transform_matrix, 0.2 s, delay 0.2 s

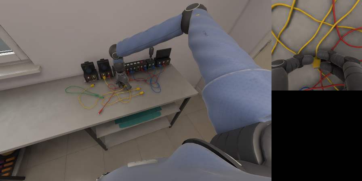R 766 -136 18, 9 -8 -99, 83 56 3, 11, tips 0 -19 159, 15 9 161, -15 19 159. Base. Head -19 49. Camera 132 -30 707, 62 -21 -76, -32 -95 0
matrix: -0.554 0.827 0.090 0.766 0.824 0.561 -0.083 -0.136 -0.119 0.028 -0.992 0.018; gripper: 0.011; thumb: 0.000 -0.019 0.159; index: 0.015 0.009 0.161; middle: -0.015 0.019 0.159
base: 0.000 0.000 0.000
head: -0.325 0.851

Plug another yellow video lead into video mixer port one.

matrix: -0.558 0.825 0.090 0.768 0.821 0.565 -0.082 -0.136 -0.118 0.028 -0.993 0.028; gripper: 0.000; thumb: 0.000 -0.014 0.157; index: 0.015 0.003 0.158; middle: -0.015 0.016 0.158
